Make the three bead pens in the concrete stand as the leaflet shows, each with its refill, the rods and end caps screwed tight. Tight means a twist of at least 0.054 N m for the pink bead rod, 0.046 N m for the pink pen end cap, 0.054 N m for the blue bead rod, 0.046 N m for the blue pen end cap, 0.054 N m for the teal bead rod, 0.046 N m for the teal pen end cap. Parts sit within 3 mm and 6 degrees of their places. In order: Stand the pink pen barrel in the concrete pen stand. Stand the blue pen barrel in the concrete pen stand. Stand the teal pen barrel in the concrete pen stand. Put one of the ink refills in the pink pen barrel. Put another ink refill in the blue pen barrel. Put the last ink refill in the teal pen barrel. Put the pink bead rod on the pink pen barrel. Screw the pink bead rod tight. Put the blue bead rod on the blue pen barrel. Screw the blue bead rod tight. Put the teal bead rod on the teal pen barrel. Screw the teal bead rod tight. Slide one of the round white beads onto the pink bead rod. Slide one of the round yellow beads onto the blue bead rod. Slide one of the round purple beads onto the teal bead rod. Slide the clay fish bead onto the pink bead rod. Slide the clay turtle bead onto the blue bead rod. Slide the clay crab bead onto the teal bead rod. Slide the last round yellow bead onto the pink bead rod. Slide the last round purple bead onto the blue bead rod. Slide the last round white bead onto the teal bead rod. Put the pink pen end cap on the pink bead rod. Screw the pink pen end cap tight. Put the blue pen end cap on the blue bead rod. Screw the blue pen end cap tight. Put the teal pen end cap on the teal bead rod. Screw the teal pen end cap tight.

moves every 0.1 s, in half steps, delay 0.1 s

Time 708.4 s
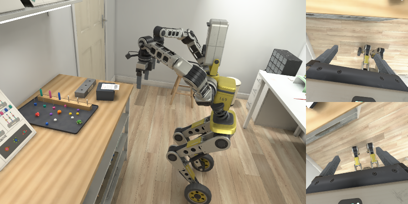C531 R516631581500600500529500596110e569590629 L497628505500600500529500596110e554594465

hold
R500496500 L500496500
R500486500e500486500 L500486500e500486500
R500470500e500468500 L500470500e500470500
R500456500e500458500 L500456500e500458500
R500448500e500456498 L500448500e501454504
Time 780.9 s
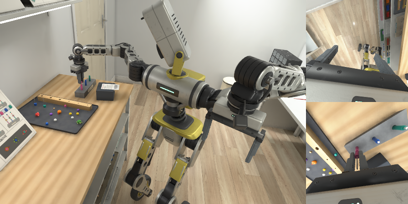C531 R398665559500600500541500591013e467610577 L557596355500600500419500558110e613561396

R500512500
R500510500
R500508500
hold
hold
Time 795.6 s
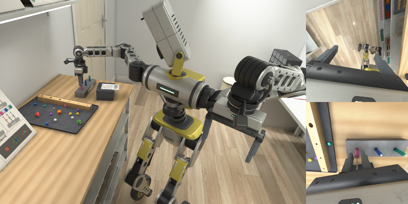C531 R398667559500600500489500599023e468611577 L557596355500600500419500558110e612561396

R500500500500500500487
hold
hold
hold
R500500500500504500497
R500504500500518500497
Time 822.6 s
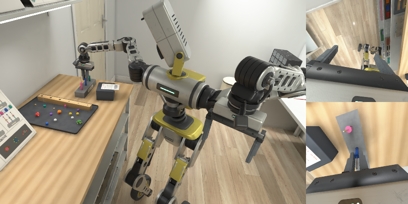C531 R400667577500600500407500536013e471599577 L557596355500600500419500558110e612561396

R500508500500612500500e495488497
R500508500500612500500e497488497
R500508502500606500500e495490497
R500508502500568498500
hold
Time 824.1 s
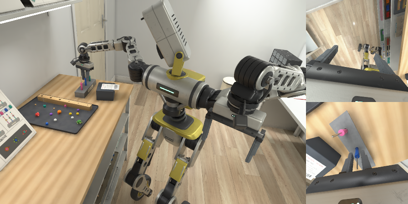C531 R400667577500600500402500520023e471599577 L557596355500600500419500558110e612561396

R500500500500388500500e498514502
R500500500500388500500
R500500500500388500500e498514502
R500500500502390500500
R500500500500390500500
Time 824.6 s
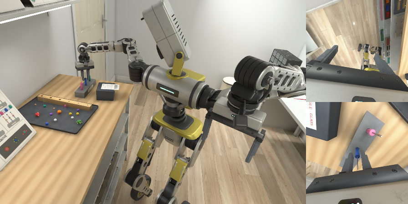C531 R400667577500600500432500427023e472602577 L557596355500600500419500558110e612561396

R500500500500388500500e502510502
R500500500500388500500
R500500500500388500500e502510502
R500500500500390500500
R500500500500390500500e502510502
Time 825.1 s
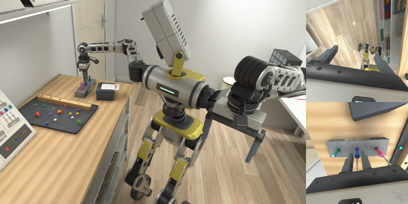C531 R400667577500600500527500404023e472604578 L557596355500600500419500558110e612561396

R500500500500388500500
R500500500500388500500
R500502500500390500500e498506500
R500502500500390500500
R500500500500388500500e498508500
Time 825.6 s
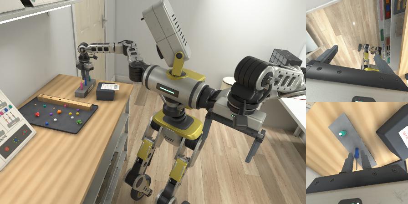C531 R400667577500600500596500472023e472606578 L557596355500600500419500558110e612561396

R500500500500388498500
R500500500500388500500e498506500
R500500500500388500500
R500500500500390500500e498506500
R500500500500390500500
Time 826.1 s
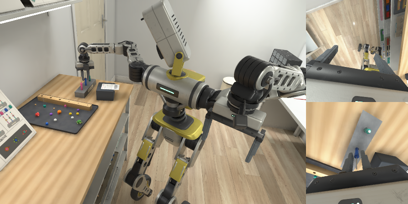C531 R400667577500600500574500567023e472607578 L557596355500600500419500558110e612561396

R500500500500388500500e498506500
R500500502502396500500
R500500500500434500500
R500500500500474500500
R500500500
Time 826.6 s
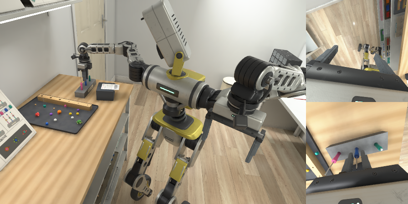C531 R400667577500600500512500599023e472607578 L557596355500600500419500558110e613561396

hold
R500500500500502500487
hold
hold
hold
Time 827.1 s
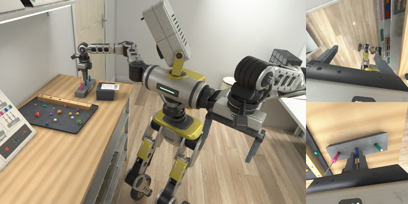C531 R400667577500600500513500599013e472607578 L557596355500600500419500558110e613561396

R500502500500502500497
R500504500500516500506
R500508500500536500500e498510500
R500510500500568500500
R500508500500596500500
R500508500500608498500e496498499
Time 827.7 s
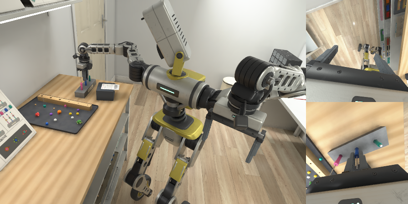C531 R400667577499600500547500588013e472607578 L557596355500600500419500558110e613561396

R500508500500612498500e496502499
R500508500500612500500
R500508500500612500500e500496500
R500508502500612500500
R500508502500614500500e500498500
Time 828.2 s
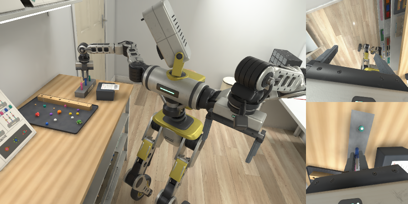C531 R400667577500600500600500507013e472606578 L557596355500600500419500558110e612561396

R500508500500614500500e500500500
R500508500500612500500
R500508502500612500500e500498500
R500508502500612500500
R500508500500612500500
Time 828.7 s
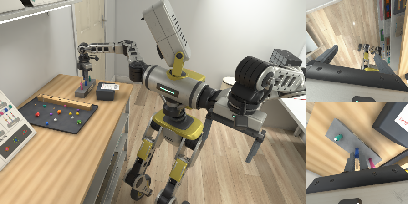C531 R400667577499600500558500418013e472605578 L557596355500600500419500558110e612561396

R500508500500612498500e496498499
R500508500500612498500e496500499
R500508502500614500500e500498500
R500508500500614500500e502494500
R500508500500612500500e496494499
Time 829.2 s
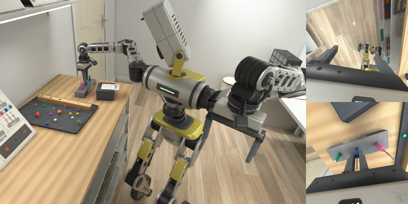C531 R400667577499600500461500408013e472604578 L557596355500600500419500558110e612561396

R500508500500612498500e498494498
R500508500500612498500e498494498
R500508502500612500500e498492498
R500508502500612500500e498490498
R500508500500614498500e500492498
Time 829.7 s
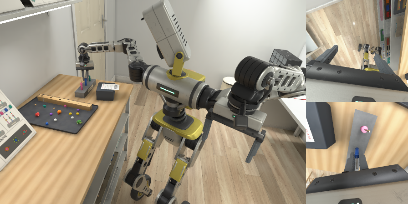C531 R400667577499600500401499485013e472601577 L557596355500600500419500558110e612561396

R500508500500614498500e495490497
R500508500500612498500e495490497
R500508500500612500500e498492498
R500508500500612500500e500490498
R500508502500604500500e495488497
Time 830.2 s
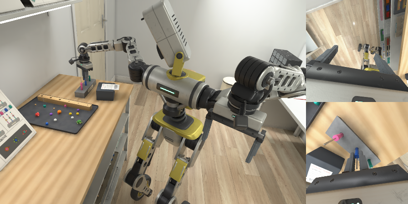C531 R400667577499600500444500583013e471598577 L557596355500600500419500558110e612561396

R500508502500568498500e495492497
Re496500499
hold
hold
hold
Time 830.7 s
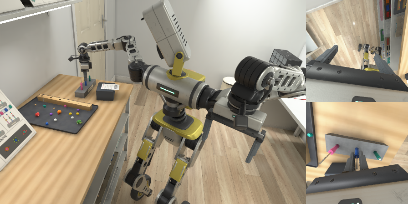C531 R400667577500600500471500596013e471597576 L557596355500600500419500558110e612561396

R500504500502484500510
R500500500502464500500
R500500500500432500500
R500498500500404500500e503514503
R500498500500392500500
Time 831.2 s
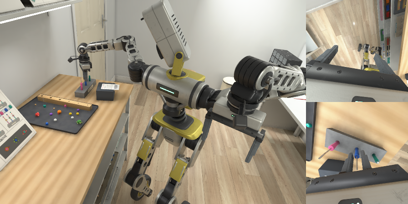C531 R400667577500600500439500579023e471599577 L557596355500600500419500558110e612561396

R500500500500390500500
R500500500500388500500e503514503
R500500500500388500500
R500500500500388500500
R500502500502388500500e502510502
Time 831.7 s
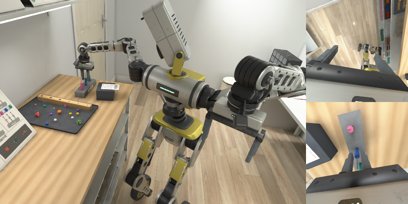C531 R400667577500600500401500490023e471601577 L557596355500600500419500558110e613561396

R500500500500388500500
R500500500500390500500e500514502
R500500500500390500500
R500500500500388500500
R500500500500388500500e498506500
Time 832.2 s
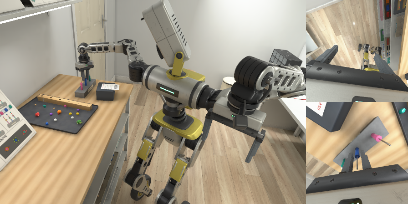C531 R400667577500600500457500410023e472604578 L557596355500600500419500558110e612561396

R500500500500388500500
R500500500500388500500e502510502
R500500500500390500500
R500502500500390500500e498506500
R500500500500388500500
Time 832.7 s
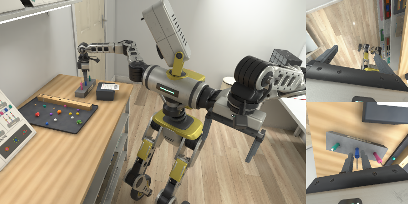C531 R400667577500600500563500422023e472605578 L557596355500600500419500558110e612561396

R500500500500388500500e502512502
R500500500500390500500
R500502500500390500500
R500500500500388500500e500504500
R500500500500388500500
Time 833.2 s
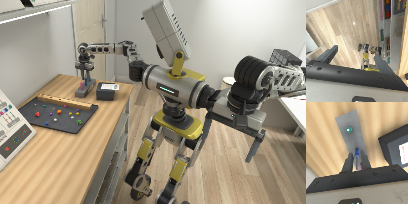C531 R400667577500600500600500503023e472607578 L557596355500600500419500558110e613561396

R500500500500388500500
R500500500500388500500e498508500
R500500500500390500500
R500500500500390500500
R500500500502396500500e500502500
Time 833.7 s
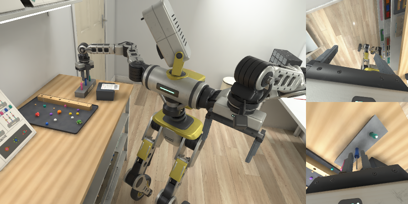C531 R400667577500600500550500587023e472608578 L557596355500600500419500558110e613561396

R500500500500434500500
R500500500500474500500
hold
hold
R500500500500502500487
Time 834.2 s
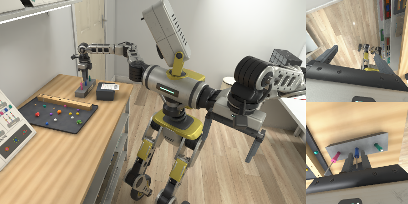C531 R400667577500600500512500599023e472608578 L557596355500600500419500558110e613561396

hold
hold
hold
R500500500500502500497
R500504500500516500506
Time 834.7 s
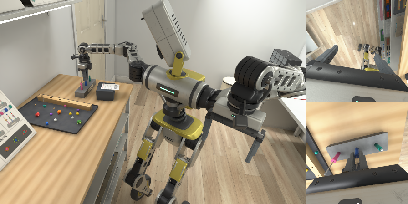C531 R400667577500600500513500599013e472608578 L557596355500600500419500558110e613561396

R500508500500536500500
R500508500500568500500e500502500
R500508500500596500500e500502500
R500508500500608498500e500504500
R500508500500612498500
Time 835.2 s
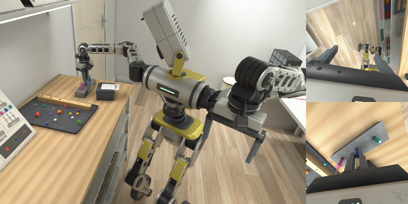C531 R400667577499600500564500577013e472608578 L557596355500600500419500558110e613561396

R500508500500612500500
R500508502500612500500e502496500
R500508502500612500500e500502500
R500508502500614500500e500500500
R500508500500614500500e500498500
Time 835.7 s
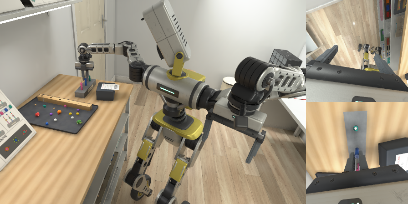C531 R400667577500600500599500487013e472607578 L557596355500600500419500558110e613561396

R500508500500612500500e502496500
R500508502500612500500e500498500
R500508502500612500500e500498500
R500508502500612500500e500498500
R500508500500612500500
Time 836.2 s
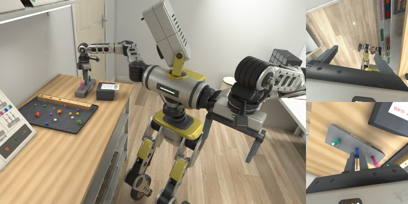C531 R400667577500600500540500409013e472606578 L557596355500600500419500558110e613561396

R500508500500614500500
R500508500500614500500e496494499
R500508500500612500500e502496500
R500508502500612500500e502496500
R500508502500612500500e496496499
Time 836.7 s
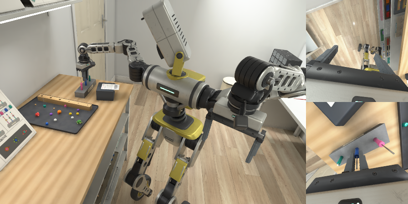C531 R400667577499600501443500418013e472604578 L557596355500600500419500558110e613561396

R500508502498612498500e498494498
R500508500500612500500e498492498
R500508500500612500500e496494499
R500508500500612500500e498492498
R500508500500614498500e500494498
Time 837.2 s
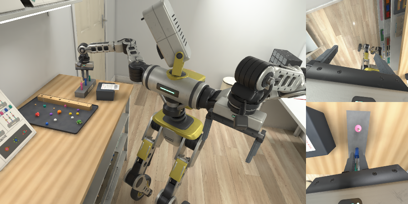C531 R400667577499600500400499505013e471602577 L557596355500600500419500558110e613561396

R500506500500614498500e500494498
R500506500500612500500
R500506500500612500500
R500506500500606500500e500490498
R500506500500568500500
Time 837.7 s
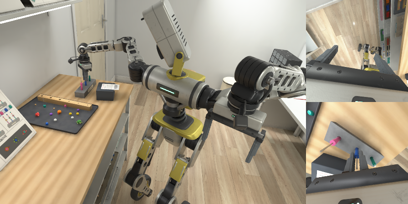C531 R400667577500600500452499588013e471599577 L557596355500600500419500558110e612561396

hold
hold
hold
R500504502500484500510
R500500502500464500500
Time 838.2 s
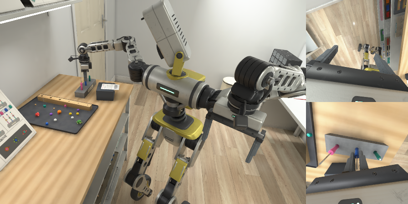C531 R400667577500600501470499595013e471598577 L557596355500600500419500558110e613561396

R500500500500434498500
R500498500500408498500e500512502
R500498500500394500500
R500500500500392500500
R500500500500392500500e505514503
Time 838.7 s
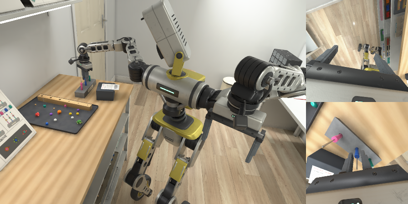C531 R400667577500600500414500550023e471600577 L557596355500600500419500558110e612561396

R500500500500392500500
R500500500500392500500
R500500500500392500500e502510502
R500500500500392500500
R500500500500392500500
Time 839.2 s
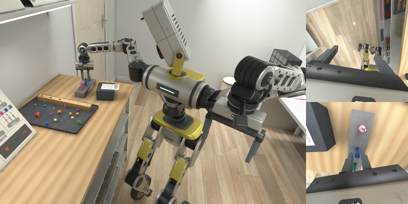C531 R400667577500600500415500447023e472603578 L557596355500600500419500558110e612562396

R500500500500392500500e502508502
R500500500500392500500
R500502500500394500500e502510502
R500502500500400500500
R500500500500436500500
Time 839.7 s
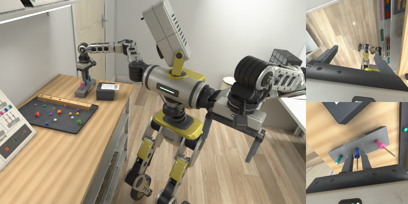C531 R400667577500600500487500401023e472605578 L557596355500600500419500558110e613561396

R500500500500476500500
hold
hold
R500500500500500500486
hold
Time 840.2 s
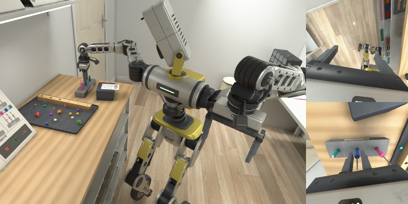C531 R400667577500600500507500400012e472605578 L557596355500600500419500558110e613561396

hold
hold
R500500500500504500500
R500504500500516500495
R500508500500534500504e500502500
R500508500500562500500e500502500
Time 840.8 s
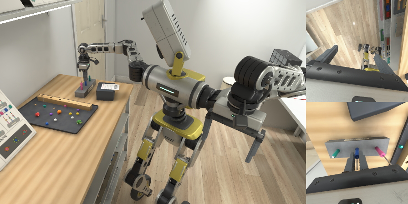C531 R400668577499600500495500400013e472605578 L557596355500600500419500558110e613561396

R500508500500584500500e500500500
R500508500500592498500e496498499
R500508500500594498500e496498499
R500508500500596500500e496494499
R500508500500596500500e502496500
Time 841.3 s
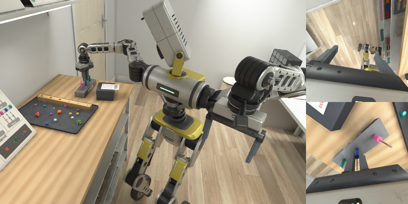C531 R400668577500600500424500435013e472604578 L557596355500600500419500558110e613561396

R500508502500596500500e496494499
R500508502500592498500e498494498
R502508508491572498500e498502500
R501508514485554499500e507514503
R503508514489570496500e502508502
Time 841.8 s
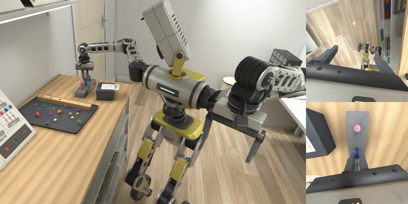C531 R400668577499600496400499496013e472604578 L557596354500600500419500558110e613561396

R502508510496596493500e502496500
R502506510500612492500e498486498
R502506508500616492500e500484498
R501506506500616490500e495484497
R501506506502608491500
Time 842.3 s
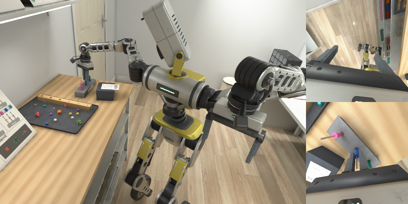C531 R400668578499600492443506582013e472601577 L557596355500600500419500558110e612561396

R500504500509570494500
R501500494516528496500e497486497
R499500494514506499500
hold
hold
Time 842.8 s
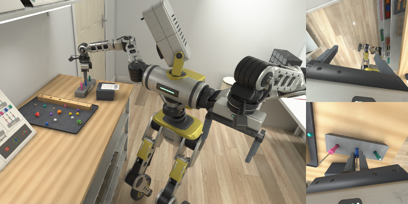C531 R400668577500600500471500596012e471598576 L557596355500600500419500558110e612561396

hold
R500500500500500500514
hold
hold
hold
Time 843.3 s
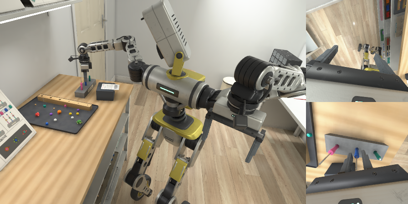C531 R400668577500600500471500596026e471598576 L557596355500600500419500558110e612561396

R500490500
R500470500
R500444500
R500418502
R497412497500496498500
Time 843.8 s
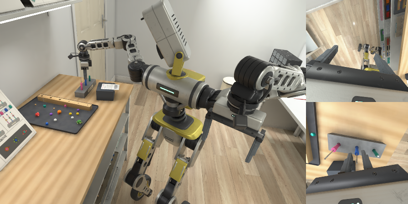C531 R400659577500600500471499596026e472593576 L557596355500600500419500558110e612561396

R491424488500490498500e496482493
R484452473500480500500
R475480463500470500500
R469498456500462500500
R467506454500462500500
